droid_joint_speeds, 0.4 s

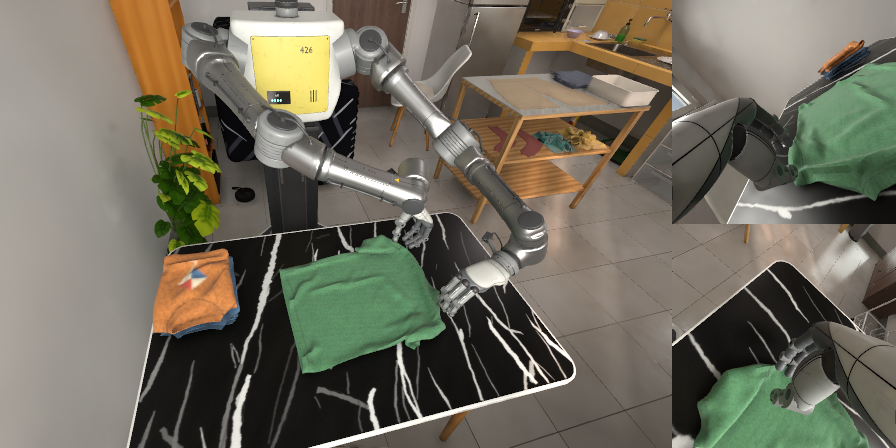R joints 81 -6 -85 47 -89 61 153, 497 261 804, 3 -38 -93, -6 92 -38, 26, tips 15 29 134, 25 72 135, 6 72 136, -12 72 132. L joints 47 40 -27 48 115 -73 -85, 733 289 803, 12 -44 -89, -24 86 -46, 26, tips 15 -29 134, 25 -71 135, 7 -72 135, -11 -72 131. Torso joints 715. Base. Camera 1094 -113 1461, -71 20 -67, 23 97 4

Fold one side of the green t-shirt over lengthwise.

[0.00, 0.10, -0.01, 0.18, -0.03, -0.04, 0.14, 0.75, 0.000, 0.000, 0.000, 0.000, 0.000, 0.000, 0.000, 0.000, 0.000, 0.000, 0.000, 0.000, 0.02, 0.02, -0.04, 0.01, 0.02, 0.00, 0.02, 0.75, 0.000, 0.000, 0.000, 0.000, 0.000, 0.000, 0.000, 0.000, 0.000, 0.000, 0.000, 0.000, 0.000, 0.000, 0.000, 0.000]
